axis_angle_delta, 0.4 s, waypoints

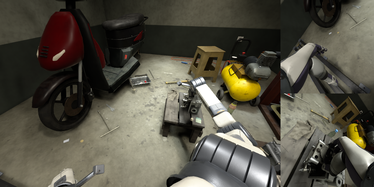R 353 -811 341, -2 -9 -100, 41 -91 7, 6, tips 17 31 106, 19 59 108, 6 44 64, -9 41 58, -22 40 52. L 382 11 347, 0 0 -100, -100 0 0, 96, tips 15 12 123, 21 -106 124, 4 -106 125, -13 -107 122, -28 -104 102. Base. Camera 113 -61 887, 58 -56 -59, -69 -72 0

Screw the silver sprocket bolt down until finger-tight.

right position: 0.0 0.0 0.0; rotation: 0.06 -0.97 0.23 0.3; gripper: 0.3; thumb: 0.0 0.4 0.0; index: 0.0 -0.1 0.0; middle: 0.0 -0.1 1.0; ring: 0.0 -0.1 0.7; little: 0.1 -0.1 0.7
left position: 0.0 0.0 0.0; rotation: 0.98 0.19 0.10 0.1
base: 0.0 0.0 0.0
